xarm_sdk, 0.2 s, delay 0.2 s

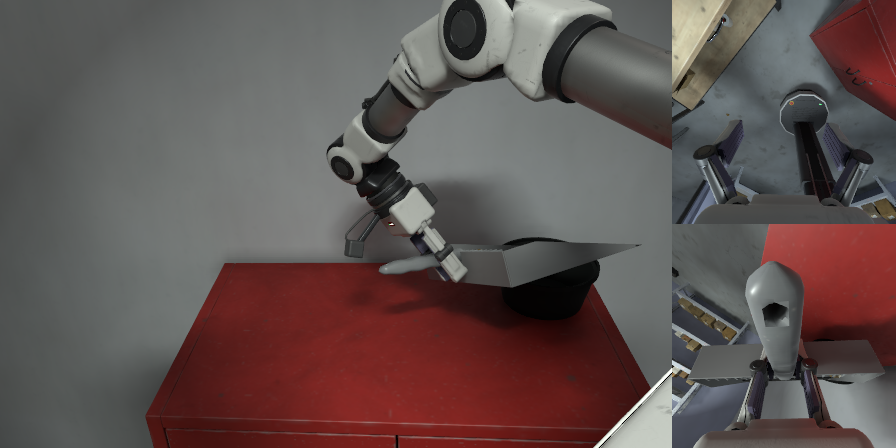R 566 -397 177, -53 -32 -78, 84 -29 -45, 20. L 564 248 332, 0 0 -100, 0 -100 0, 96. Camera 91 180 627, 71 -55 -45, -64 -77 -6
right.set_servo_cartesian([566.4, -396.6, 176.7, -150.1, 25.4, 84.6])
right.set_gripper_position(180)
left.set_servo_cartesian([563.8, 247.6, 332.4, -179.9, 0.1, 0.0])
left.set_gripper_position(850)

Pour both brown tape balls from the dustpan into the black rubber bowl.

right.set_servo_cartesian([561.5, -408.6, 211.2, -155.4, 16.8, 82.8])
right.set_gripper_position(0)
left.set_servo_cartesian([563.7, 247.9, 332.4, -179.9, 0.1, 0.0])
